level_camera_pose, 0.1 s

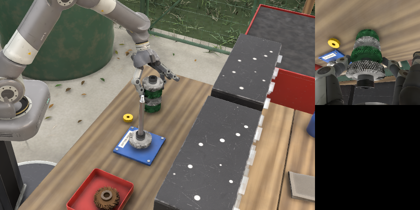R 39 907 1206, 27 89 -36, 80 0 60, 85, tips 0 -59 176, 30 123 158, 0 49 178, -30 120 161. Camera 1012, 4 64 77, 100 -7 0
R510727551527589464580500560085t500500500i500500500m500500500r500500500

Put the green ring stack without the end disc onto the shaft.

R510725551527589464580500560068t500530496i500492506m500458489r500494505
